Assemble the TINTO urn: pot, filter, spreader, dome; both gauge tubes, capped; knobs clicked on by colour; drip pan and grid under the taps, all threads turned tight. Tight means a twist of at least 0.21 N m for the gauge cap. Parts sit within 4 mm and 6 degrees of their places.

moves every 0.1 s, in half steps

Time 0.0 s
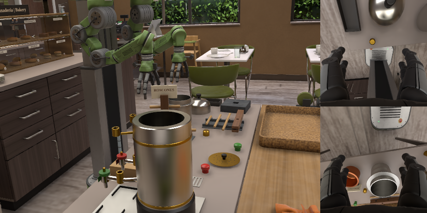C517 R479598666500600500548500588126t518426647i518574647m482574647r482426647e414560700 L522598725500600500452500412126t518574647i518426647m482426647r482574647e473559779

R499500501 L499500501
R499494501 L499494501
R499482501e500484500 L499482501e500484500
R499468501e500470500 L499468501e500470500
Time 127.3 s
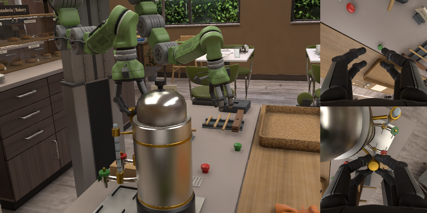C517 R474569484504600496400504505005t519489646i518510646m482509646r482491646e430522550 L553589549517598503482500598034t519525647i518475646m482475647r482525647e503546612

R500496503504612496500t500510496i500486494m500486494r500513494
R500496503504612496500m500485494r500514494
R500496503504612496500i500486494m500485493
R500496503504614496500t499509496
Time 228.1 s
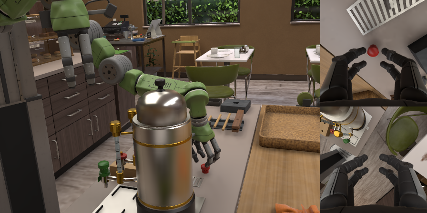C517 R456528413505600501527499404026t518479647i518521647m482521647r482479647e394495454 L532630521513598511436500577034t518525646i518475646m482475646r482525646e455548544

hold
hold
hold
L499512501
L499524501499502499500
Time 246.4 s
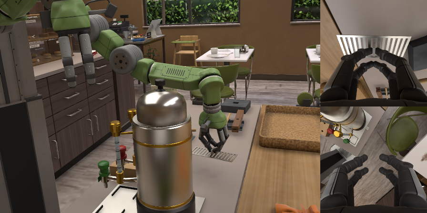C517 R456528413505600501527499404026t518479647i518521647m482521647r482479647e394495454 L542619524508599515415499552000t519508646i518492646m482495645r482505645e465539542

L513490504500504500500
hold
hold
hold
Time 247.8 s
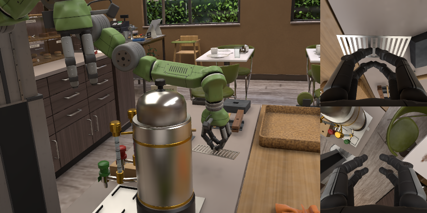C517 R458529415505600501528500404026t518479647i518521647m482521647r482479647e396495456 L544618526509598515415499552000t519508646i518492646m482495645r482505645e469537544

B497526512
B497532516
B496538519
B495544521
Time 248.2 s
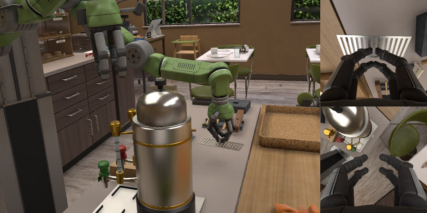C517 R472528430505600501532499405026t518479647i518521647m482521647r482479647e408495468 L553618545508598516413499549000t519508646i518492646m482495645r482505645e476537559

B495548522
B495552525
B494555527
B493559528
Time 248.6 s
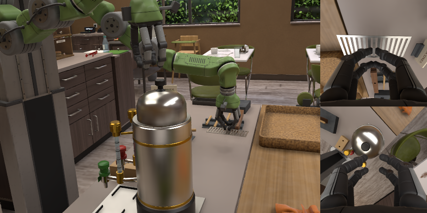C517 R493528456505600501539499408026t518479647i518521647m482521647r482479647e426495489 L565618576507598516409499542000t519508646i518492646m482495645r482505645e488537585

B493561529
B493562530
B493563531
B493563530
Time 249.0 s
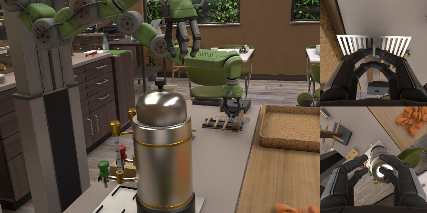C517 R515528490505600502547499412026t518479647i518521647m482521647r482479647e446495517 L577619616505599516406499534000t519508646i518492646m482495645r482505645e499537617

B493562530
B493560529
B494558528
B494556527
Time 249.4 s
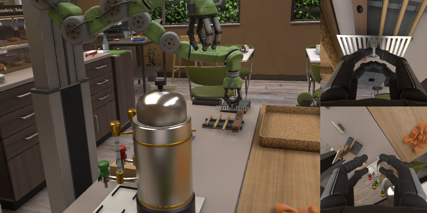C517 R532528520504600502553499415026t518479647i518521647m482521647r482479647e463495545 L584619650504599517404499527000t519508646i518492646m482495645r482505645e507537650

B494552525
B495547523
B496542521
B496537518
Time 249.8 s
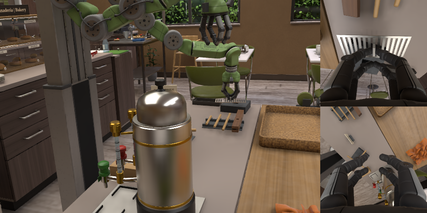C517 R548528553504600502560499420026t518479647i518521647m482521647r482479647e475495568 L589619687503599517402499519000t519508646i518492646m482495645r482505645e511537676

B496531515
B497525512
B499519509
B499512506
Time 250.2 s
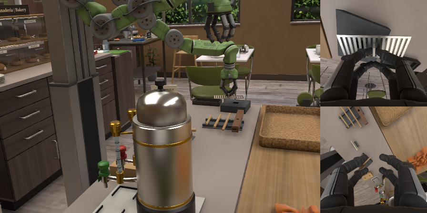C517 R554528569504600502563499422026t518479647i518521647m482521647r482479647e480495581 L590619704502599517401499516000t519508646i518492646m482495645r482505645e513538690

B500505503
hold
L496492496501500499500
hold
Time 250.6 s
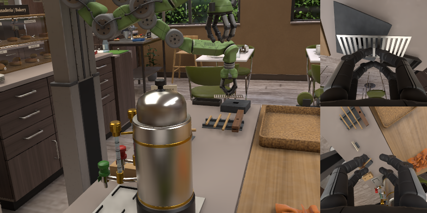C517 R555528570504600502563499422026t518479647i518521647m482521647r482479647e481495583 L590619706502599517401499515000t519508646i518492646m482495645r482505645e513538692

hold
hold
hold
hold
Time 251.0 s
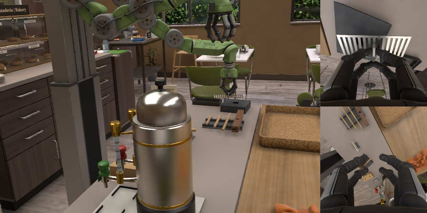C517 R555528570504600502563499422026t518479647i518521647m482521647r482479647e481495583 L590618706502598517401500515000t519508646i518492646m482495645r482505645e513538692

hold
hold
L489496506500502500500
L481498518500504500500
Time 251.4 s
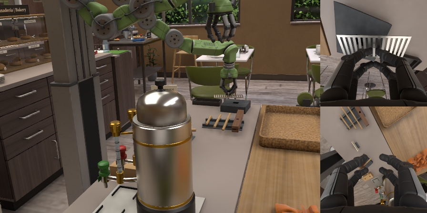C517 R555528570504600503563499422026t518479647i518521647m482521647r482479647e481495583 L590618706502598517401500516000t519508646i518492646m482495645r482505645e513538692

L466502534500508500500
L455504549500512500500
L443506562500514500500
L436506569501516499500
